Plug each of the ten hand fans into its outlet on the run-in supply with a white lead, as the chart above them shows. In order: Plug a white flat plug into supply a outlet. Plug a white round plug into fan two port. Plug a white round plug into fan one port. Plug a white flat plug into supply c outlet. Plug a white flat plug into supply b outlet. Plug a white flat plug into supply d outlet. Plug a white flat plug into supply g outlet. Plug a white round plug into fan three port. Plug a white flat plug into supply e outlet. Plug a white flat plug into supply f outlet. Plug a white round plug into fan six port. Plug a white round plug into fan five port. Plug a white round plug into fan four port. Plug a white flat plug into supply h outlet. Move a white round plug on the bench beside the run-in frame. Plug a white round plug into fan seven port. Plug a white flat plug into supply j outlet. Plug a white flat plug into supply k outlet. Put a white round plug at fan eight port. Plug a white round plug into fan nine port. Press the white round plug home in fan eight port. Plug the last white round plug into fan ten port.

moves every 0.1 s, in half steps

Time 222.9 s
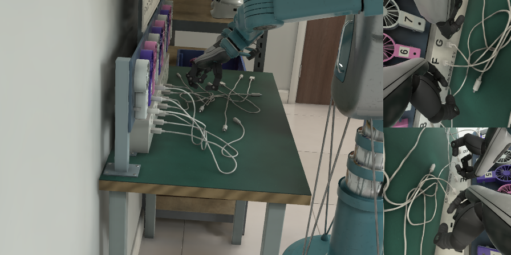C523 R518634680454583531444499417015t517526606i518568607m507543574e585547730 L517635638483588456593500463012t517472606i518435608m506456574e548561580

R549498566499538496500e559522550 L507550534498474502500e546568561
R547496568499538496500 L502536517498484502500e535548536
R547496568498538498500 L499520504e517526516
R547496566498536498500 L500506500500498502500
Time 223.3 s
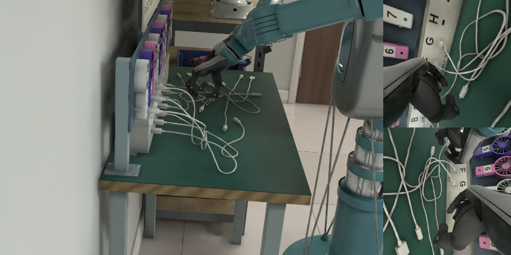C523 R529633695466585541423500436015t517526606i518568607m507543574e597550739 L518641641487587453596500473012t517472606i518435608m506456574e555571589

R545496563498536498500 L500500500
R542496560498534498500
R532498548498528498500
R523500534498518498500
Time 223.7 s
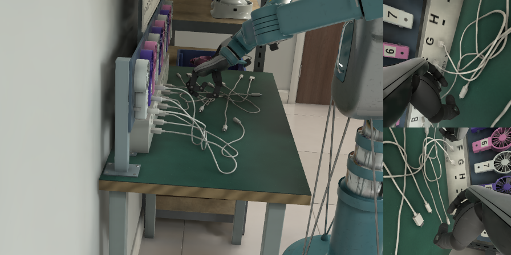C523 R537632707477586546411500454015t517526606i518568607m507543574e606550745 L518641641487587453596500474012t517472606i518435608m506456574e556571589

R511500517500510500500
R503500505
hold
hold
